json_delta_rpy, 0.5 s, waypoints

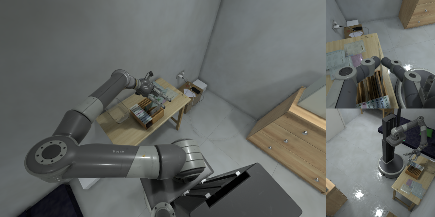R 512 -114 338, 2 -74 -67, -100 1 -3, 1, tips 0 -13 177, 30 117 163, 0 11 180, -30 118 163. Base. Head -28 55. Camera 4 123 931, 51 -27 -82, -47 -88 0

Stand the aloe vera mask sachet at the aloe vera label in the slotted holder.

{"arm": {"position": {"x": -11.2, "y": 30.9, "z": -0.4}, "rotation": {"roll": 0.2, "pitch": 0.3, "yaw": -0.3}, "thumb": {"thumb_x": 0.0, "thumb_y": 4.9, "thumb_z": -1.9}, "middle": {"middle_x": 0.0, "middle_y": -7.9, "middle_z": -2.9}, "ring": {"ring_x": 0.0, "ring_y": 1.4, "ring_z": -1.1}}, "base": {"forward": 0.1, "left": 0.0, "turn_left": 0.0}, "head": {"pan": 0.1, "tilt": 0.1}}
